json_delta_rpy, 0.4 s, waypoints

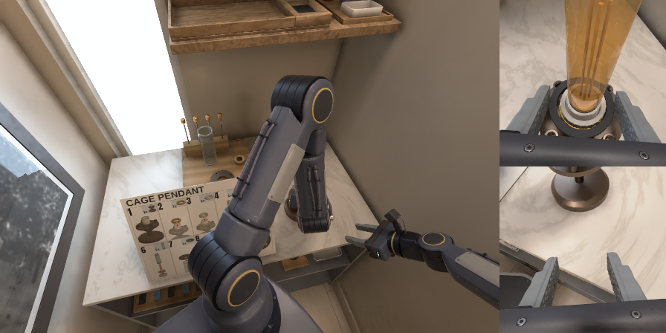R 471 121 838, -8 70 -71, 99 12 0, 50. L 446 322 860, 58 57 -59, 70 -72 0, 67. Base. Head 54 50. Camera 19 63 1540, 38 52 -77, 81 -59 0

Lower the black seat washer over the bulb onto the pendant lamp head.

{"right": {"position": {"x": 0.1, "y": 0.0, "z": -0.1}}, "left": {"position": {"x": 0.2, "y": -0.5, "z": -4.0}, "rotation": {"roll": 0.0, "pitch": 0.0, "yaw": -0.1}, "grip": 0.59}, "head": {"pan": -0.2, "tilt": 0.0}}
